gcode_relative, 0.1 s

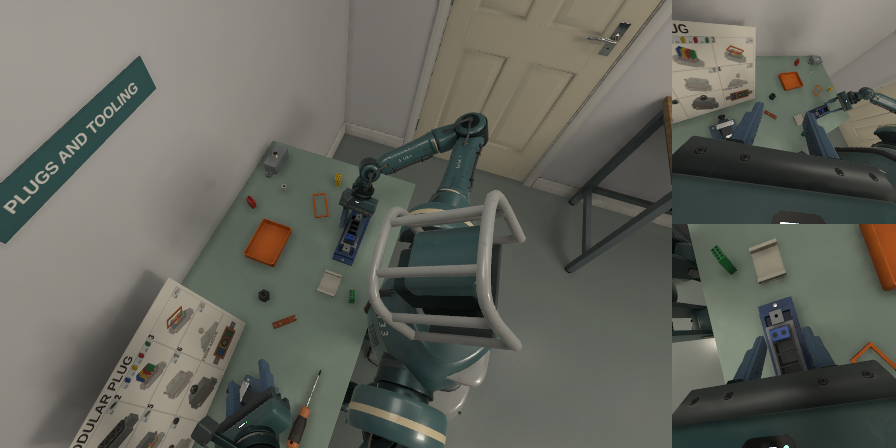R 289 -297 90, 7 52 -85, 99 -12 1, 50. L 323 238 417, 51 -64 -58, -59 -75 31, 55. Base. Camera 162 270 1096, 15 -48 -86, -95 -32 2

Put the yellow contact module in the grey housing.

T1 G91 G1 X5.1 Y-11.8 Z0.2 A1.1 B-0.9 C-3.8 S49.8
